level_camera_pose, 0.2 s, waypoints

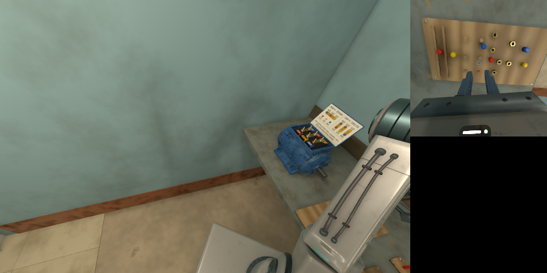R 599 675 236, 0 100 -1, -92 -1 -40, 25. Base. Camera 749, 0 73 69, 100 0 0
R650669309500600499408499460025 B500500500

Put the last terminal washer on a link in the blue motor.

R650676307500600500406500466025
